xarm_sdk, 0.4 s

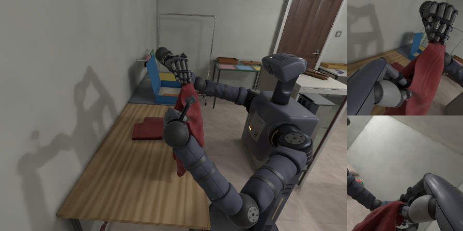R 483 32 1349, -33 62 -71, -34 62 71, 0, tips 18 37 125, 22 52 126, 2 48 125, -12 46 122, -28 49 109. L 487 149 1242, -57 -68 -45, -73 68 -9, 0, tips 13 -40 124, 22 -51 126, 3 -50 125, -12 -47 122, -28 -49 109. Base. Camera 542 778 1607, -1 -87 -50, -100 -1 4
right.set_servo_cartesian([482.6, 32.1, 1349.5, 135.1, 0.2, -151.8])
right.set_gripper_position(0)
right.move_thumb(17.7, 36.6, 125.5)
right.move_index(22.5, 52.4, 126.3)
right.move_middle(2.0, 48.2, 125.0)
right.move_ring(-12.3, 46.3, 121.8)
right.move_little(-27.8, 48.9, 109.4)
left.set_servo_cartesian([486.6, 149.0, 1242.3, -168.3, -62.7, -143.2])
left.set_gripper_position(0)
left.move_thumb(13.3, -40.1, 124.4)
left.move_index(22.0, -50.7, 125.8)
left.move_middle(2.5, -50.2, 125.2)
left.move_ring(-12.3, -47.1, 121.9)
left.move_little(-28.0, -48.9, 109.2)
base.move(0.0, 0.0, 0.0)

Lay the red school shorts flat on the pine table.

right.set_servo_cartesian([495.1, 17.9, 1343.0, 135.2, 0.1, -159.3])
right.move_thumb(21.3, 81.2, 100.5)
right.move_index(18.1, 26.2, 113.2)
right.move_middle(5.2, 38.2, 119.6)
right.move_ring(-12.3, 47.1, 121.9)
left.set_servo_cartesian([500.8, 150.9, 1258.4, -165.3, -53.2, -140.2])
left.move_thumb(20.5, -80.8, 100.6)
left.move_index(18.0, -25.5, 112.7)
left.move_middle(5.2, -38.4, 118.7)
